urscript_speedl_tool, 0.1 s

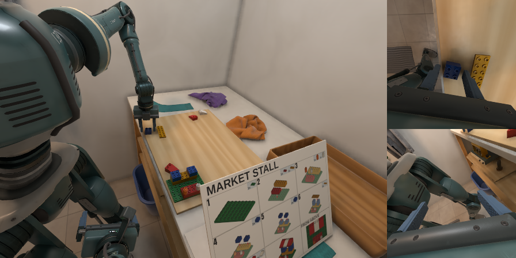R -199 510 282, -42 42 80, 89 35 28, 110. L -183 525 736, 1 100 0, 98 -1 18, 49. Base. Camera 1361, 5 57 82, 100 -8 0

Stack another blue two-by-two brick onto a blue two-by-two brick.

speedl(in_tool([0.000, 0.000, 0.000, 0.00, 0.00, 0.00]), a=5) # right
rq_move(0) # right
speedl(in_tool([-0.004, -0.002, 0.009, 0.00, 0.00, 0.00]), a=5) # left
rq_move(140) # left
set_base([0.000, 0.000, 0.00])
